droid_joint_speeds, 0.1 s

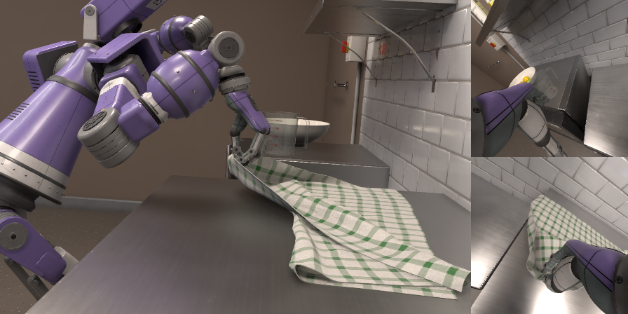R joints -24 43 99 119 70 -115 26, 128 -563 974, -18 26 -95, 53 -78 -32, 0, tips 18 45 122, 26 55 126, 5 51 124, -13 48 122. L joints 140 8 -82 101 73 -98 91, 475 -96 1074, 0 0 -100, -100 0 0, 96, tips 15 12 123, 21 -106 124, 4 -106 125, -13 -107 122. Torso joints 361. Camera -613 -1390 1144, 66 74 -15, 75 -66 6

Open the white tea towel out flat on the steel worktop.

[-0.50, -0.15, -0.09, 0.57, 0.36, 0.25, 0.99, 1.00, 0.000, 0.000, 0.000, 0.000, 0.000, 0.000, 0.000, 0.000, 0.000, 0.000, 0.000, 0.000, 0.01, 0.00, 0.01, 0.00, 0.01, -0.01, -0.01, 0.00, 0.000, 0.000, 0.000, 0.000, 0.000, 0.000, 0.000, 0.000, 0.000, 0.000, 0.000, 0.000, -0.005]
